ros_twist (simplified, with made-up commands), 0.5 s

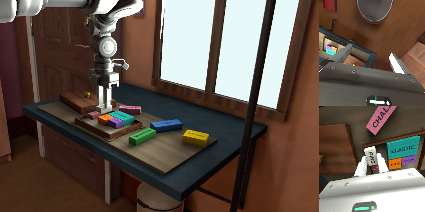R 584 -207 60, 0 0 -100, -26 -97 0, 29. L 315 34 338, 0 0 -100, 0 100 0, 110. Camera -203 -779 407, 86 38 -34, 42 -90 5

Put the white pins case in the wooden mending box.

right_twist: {linear: {x: 0.001, y: -0.001, z: -0.021}, angular: {x: 0.00, y: 0.00, z: 0.00}}
right_gripper: {position: 0.044}
left_twist: {linear: {x: 0.000, y: 0.000, z: 0.000}, angular: {x: 0.00, y: 0.00, z: 0.00}}
left_gripper: {position: 0.110}
